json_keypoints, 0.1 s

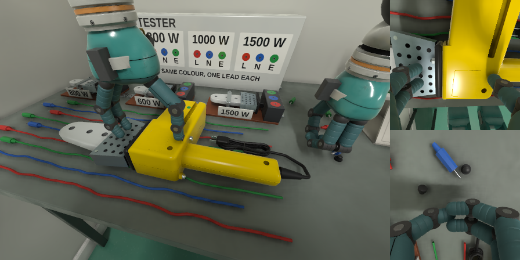R 464 -166 23, 6 1 -100, -100 -2 -6, 0, tips 0 -7 133, 12 -2 125, -12 -3 125. L 365 146 78, 1 -8 -100, 0 -100 8, 90, tips 0 55 146, 12 -53 147, -12 -53 147. Base. Head 14 40. Camera 189 20 243, 75 18 -64, 23 -97 0
{"right": {"points": [456.3, -167.3, 142.6, 473.8, -165.7, 23.5, 453.8, -166.0, 22.3], "thumb": [0.0, -7.4, 132.8], "index": [11.5, -1.9, 125.4], "middle": [-11.5, -3.3, 125.0]}, "left": {"points": [364.3, 154.9, 197.4, 365.0, 90.6, 82.0, 365.5, 200.7, 73.5], "thumb": [0.0, 54.9, 146.1], "index": [11.5, -52.6, 146.9], "middle": [-11.5, -52.6, 146.9]}, "base": [0.0, 0.0, 0.000], "head": [0.237, 0.697]}

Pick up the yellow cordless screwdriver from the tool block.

{"right": {"points": [457.5, -167.3, 141.7, 474.7, -165.7, 22.5, 454.7, -166.0, 21.3], "thumb": [0.0, -5.6, 129.3], "index": [11.5, 4.1, 130.7], "middle": [-11.5, 4.3, 130.6]}, "left": {"points": [362.5, 149.7, 181.2, 361.2, 101.5, 61.4, 361.6, 196.6, 60.9], "thumb": [0.0, 46.6, 147.2], "index": [11.5, -53.0, 146.9], "middle": [-11.5, -53.0, 146.9]}, "base": [-0.1, 0.0, 0.000]}
